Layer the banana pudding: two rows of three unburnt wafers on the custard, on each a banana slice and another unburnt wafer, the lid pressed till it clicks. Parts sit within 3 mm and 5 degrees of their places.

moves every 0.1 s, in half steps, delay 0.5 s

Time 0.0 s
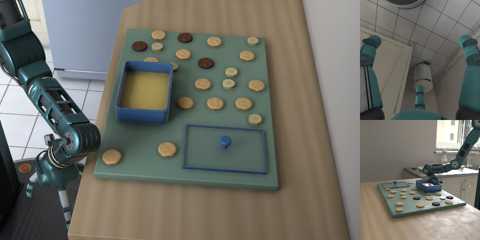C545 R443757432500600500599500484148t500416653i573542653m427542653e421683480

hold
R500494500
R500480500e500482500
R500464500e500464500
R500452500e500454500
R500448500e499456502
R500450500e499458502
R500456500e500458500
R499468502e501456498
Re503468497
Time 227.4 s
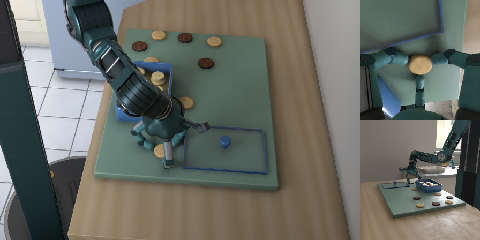C545 R504726444500600500425500434047t500468636i528516636m472516636e461667491

Rt500500501i499500500m501500500
Rt500502499i497498498m503498498
Rt500501499i496498498m504497498
hold
R500498500t500503499i496498499
R502490501
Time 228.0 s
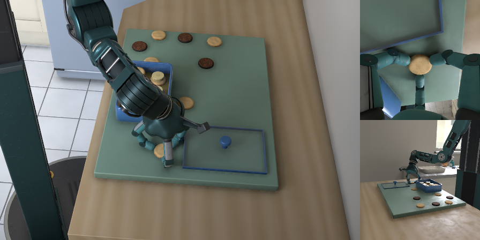C545 R504725444500600500425500434039t500473636i524514636m476514637e461667491

R499476504502504501500
R495458512502510501500
R487444528502518504500
R476440553503526505500
R467448577503532505500
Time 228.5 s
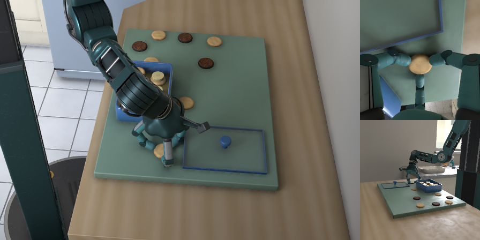C545 R504725444500600500425500434037t500473636i523514636m476514636e461667491

R460462594505536507500
R456474602504536508500
R455484600504536508500
R456492599505536507500
R457500597506536508500
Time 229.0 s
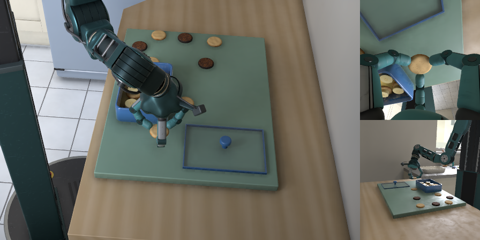C545 R501713452497600502416499446037t500473636i523513636m476514636e458669496

R463506584505532507500
R473512561503528505500
R483516538503520505500
R493516518502514504500
R498512506
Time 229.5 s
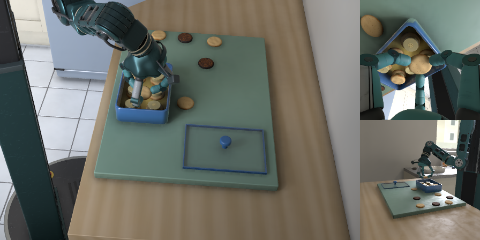C545 R490708478493600507403495475037t500473636i523513636m476514636e447674519

R500506500
hold
hold
hold
R502506501
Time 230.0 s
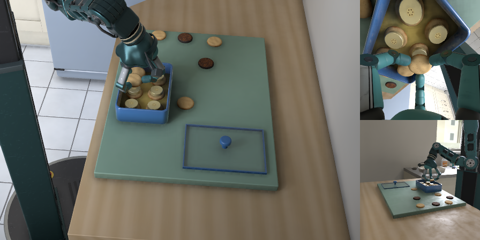C545 R484711490490599511401491495037t500473636i523513636m476514636e437673533

R502512501
R502518501
R500518500
R500514500
R500508500500502500500t500502499i497498498
R500504500t500501500i499499500m501499500
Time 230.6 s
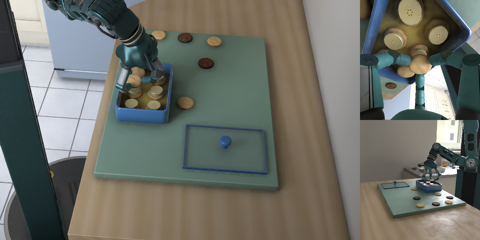C545 R485712490490599511401491495037t500473636i523513636m476514636e436673534

Rt500499500i501500500m499500500
Rt500498500i501501500m499501500
Rt500497500i502501500m498501500
Ri502501500m498501500
Ri502501500
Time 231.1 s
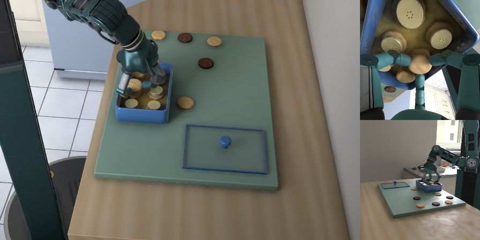C545 R485715490490599511401491495037t500473636i523513636m476514636e436673535

hold
hold
R502492501500496500500
R502484504501492498500
R507474514500486497500
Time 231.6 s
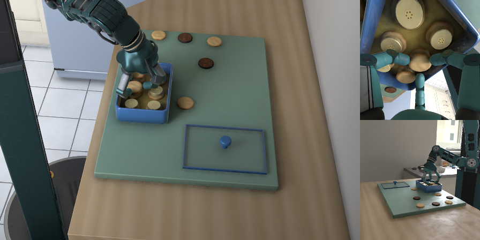C545 R485715490490599511401491496042t500470636i525515636m474515636e436673535

R515472528500480497500
R526474553498472496500
R535480574498466496500
R538490592500464494500
R538498600500466494500
R533504604500466494500
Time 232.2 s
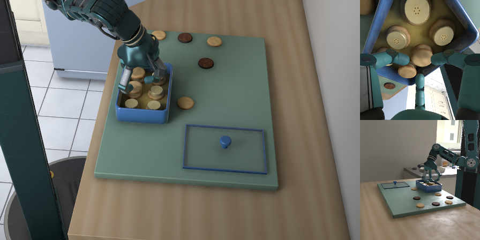C545 R486712492491599510401492488043t500470636i526515636m474515636e436673534

R529506605500466494500t500498500i502501500m498501500
R523510606501466493500
R518514609501466493500
R511518608501464493500
R506520605500464494500
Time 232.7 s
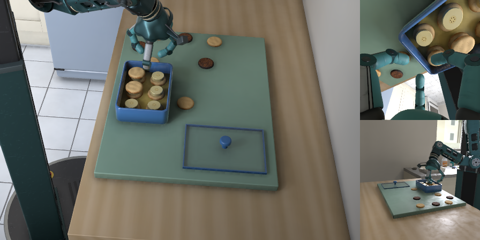C545 R495708513492600505409495460043t500470636i526515636m474515636e429672531

R500524597500464494500
R496530586500464494500
R494534563501468496500
R495534540501476496500
R497530519503484497500
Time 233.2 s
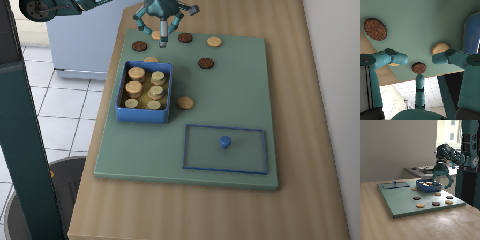C545 R500712540496600502426498433047t500468636i528516636m472516636e426672520

R498522506501490498500
R499512502
hold
hold
hold
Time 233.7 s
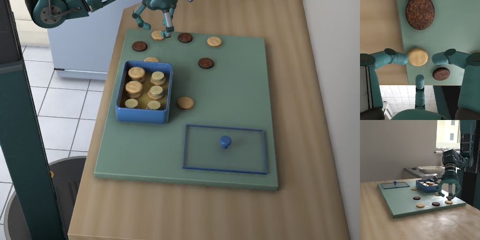C545 R499719557499600500445499416047t500468636i528516636m472516636e431673515

R502510501
R502518501
R502520501
R503516500
hold
R500502500
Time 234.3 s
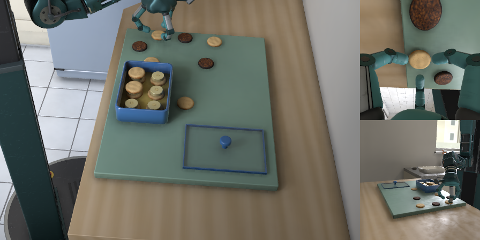C545 R499722558500600500449500414047t500468636i528516636m472516636e430673515

Rt500502500i498499500m502499500
Rt500504500i496498500m504498500
hold
Rt500505500i496498500m504498500
Rt500505500i496498500m504498500
Rt500499500i499500500m501500500
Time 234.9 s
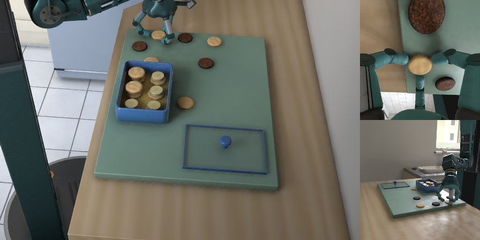C545 R499726558500600500449500414047t500468636i528516636m472516636e430673515

R500502500t500501498i497498498m503498498
Rt500503498i496498497m505497497
R500500500i496498498
R500494500t500503499m504498498
R500486497
R501472483
R501464464
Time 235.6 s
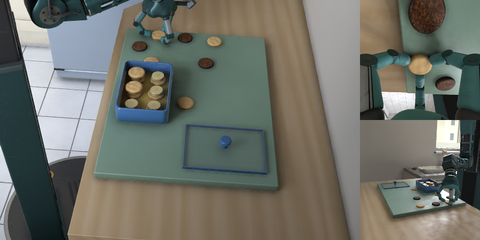C545 R499726558500600500449500414039t500472636i524514636m476514636e430673515

R502462436
R501464409
R501466393504506498500
R502468389505514497500
R503472388507520495500
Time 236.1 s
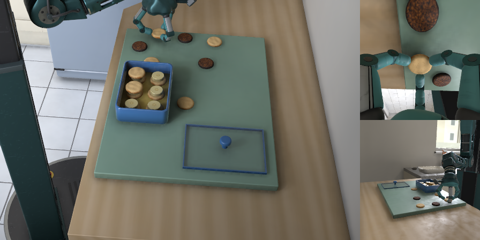C545 R499722556500600500449500414038t500473636i523513636m477514636e430673515

R503474388508522496500
R503478388511526496500
R502486392512530495500
R501498412511528493500
R502506439509524495500
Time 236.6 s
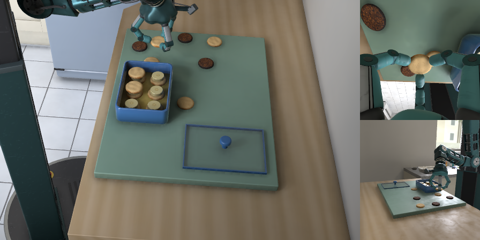C545 R499712531502600504444505418038t500473636i523513636m477514636e425672524

R501512467507516498500
R499514486503510500500
hold
hold
hold
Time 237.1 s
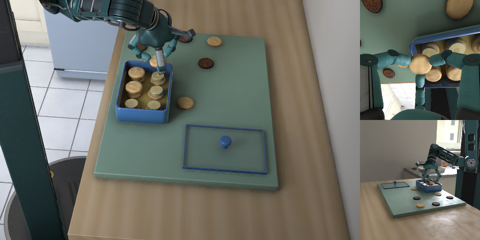C545 R500709507509599513428515432038t500473636i523513636m477514636e435673531

R503512500
R504522501
R503522503
R500514503t500502499i498498499m502498499
Rt500501500i499499500m501499500
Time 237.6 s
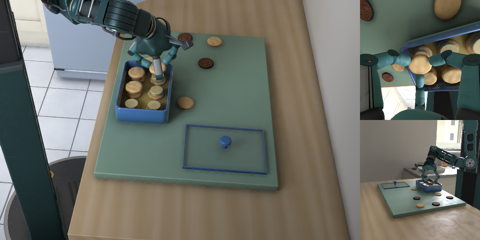C545 R499711503511598515423518439038t500473636i523513636m477514636e437673531

R500502500t500499500i501500500m499500500
Rt500498500i501501500m499501500
Ri502501500m498501500
Rt500498500
R500498500
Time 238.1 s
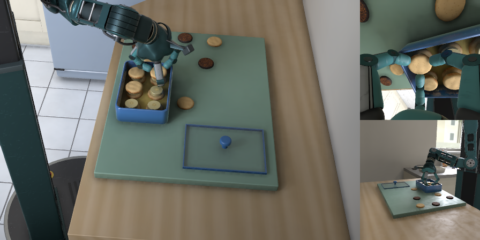C545 R500715503511598515423518439038t500473636i523513636m476514636e436673531

R500492500i501501500
R499482502
R496470515
R493460530
R488460545497492500500
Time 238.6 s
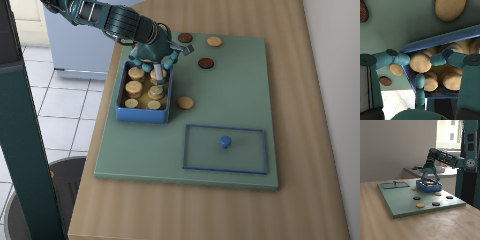C545 R500715503511598515423518439042t500470636i525514636m475515636e436673531

R486466551496482502500
R488478545494472500500
R493488533493468502500
R495494525493466502500
R496498523493464502500t500498501i502501501m497501501
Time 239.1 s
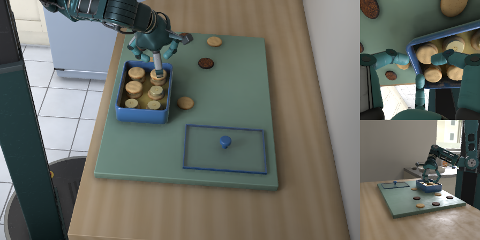C545 R499708507511598515423518439043t500470636i526515636m475515636e435673532

R496502523493464502500
R493508523493466502500t500498500
R493516523493466502500
R495524522493466502500
R496538520493466502500
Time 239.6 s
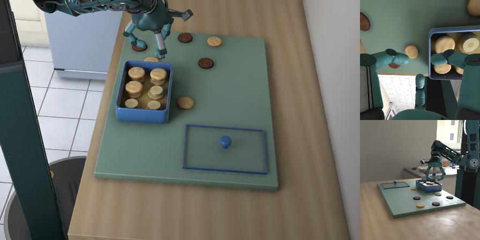C545 R496704517506599511442512420043t500470636i526515636m475515636e431673531

R495550519493466502500
R494558516493472502500
R497556510496480502500
R499544504497488500500
R500528503
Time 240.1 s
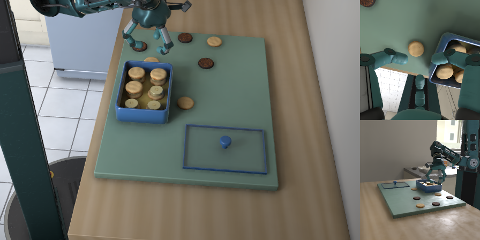C545 R495708523502600505469505405048t500468636i528516637m472516637e431673528

R499512502500498500500
hold
R501500498
hold
hold
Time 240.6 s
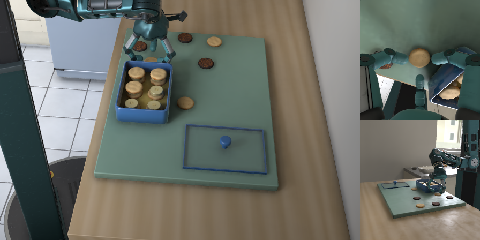C545 R494721525500600500489500401048t500468636i528516637m472516637e430673526

R502508501
R503516503
R503518503
R502516501
hold
hold
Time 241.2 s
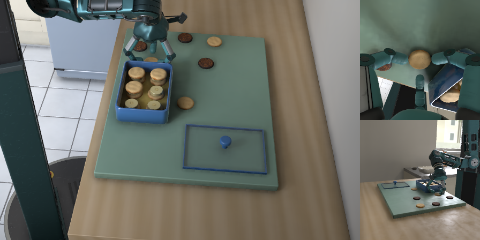C545 R494722525500600501489501401048t500468636i528516637m472516637e430673526

Rt500502500i497499500m502499500
Rt500505500i496497500m504497500
hold
Ri496497500m504497500
Rt500505500i496497500m504497500
